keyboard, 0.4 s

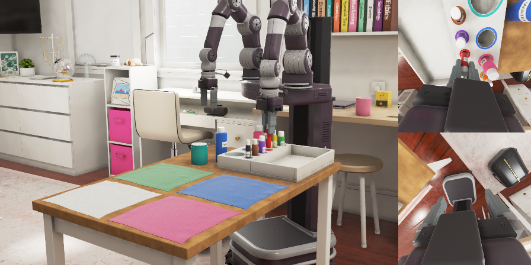R 40 305 2237, 0 100 0, -40 0 92, 94. L 251 339 1778, 0 100 0, -55 0 83, 18. Base. Camera 465, 0 19 98, 100 2 0

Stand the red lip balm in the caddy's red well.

L> d1 f7 w2 x3
